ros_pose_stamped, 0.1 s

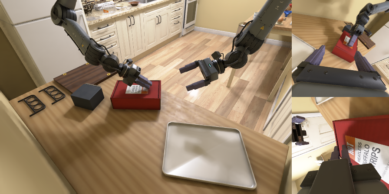R 211 91 958, -26 77 -59, 25 -53 -81, 12. L 209 271 1031, 40 -84 -37, -83 -51 25, 94. Base. Camera 809 366 1430, -69 -34 -64, -40 92 -6
right_pose: {position: {x: 0.2111, y: 0.0915, z: 0.9580}, orientation: {x: -0.873, y: -0.175, z: 0.060, w: 0.451}}
right_gripper: {position: 0.0123}
left_pose: {position: {x: 0.2090, y: 0.2712, z: 1.0306}, orientation: {x: 0.753, y: -0.343, z: 0.430, w: 0.360}}
left_gripper: {position: 0.0940}
base: {forward: 0.0000, left: 0.0000, turn_left: 0.000}

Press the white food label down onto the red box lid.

right_pose: {position: {x: 0.2111, y: 0.0915, z: 0.9510}, orientation: {x: -0.874, y: -0.175, z: 0.060, w: 0.450}}
left_pose: {position: {x: 0.2091, y: 0.2702, z: 1.0305}, orientation: {x: 0.753, y: -0.343, z: 0.431, w: 0.360}}
base: {forward: 0.0002, left: 0.0000, turn_left: 0.000}
